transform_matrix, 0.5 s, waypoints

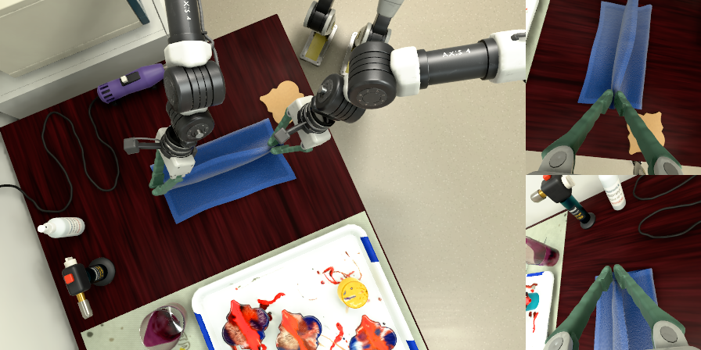R 901 -275 83, 61 -23 -76, -62 -74 -28, 3. L 707 -56 80, 35 -36 -87, -71 -70 0, 3. Camera 866 -14 1000, -9 -5 -99, -37 93 -1
right matrix: 0.496 -0.616 0.612 0.901 -0.637 -0.737 -0.225 -0.275 0.590 -0.278 -0.758 0.083; gripper: 0.003
left matrix: 0.609 -0.712 0.348 0.707 -0.617 -0.702 -0.355 -0.056 0.498 0.001 -0.867 0.080; gripper: 0.003

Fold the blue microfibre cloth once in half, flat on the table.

right matrix: 0.484 -0.595 0.642 0.931 -0.644 -0.739 -0.199 -0.246 0.592 -0.318 -0.741 0.041; gripper: 0.001
left matrix: 0.609 -0.711 0.352 0.739 -0.616 -0.703 -0.355 -0.025 0.500 0.000 -0.866 0.035; gripper: 0.000
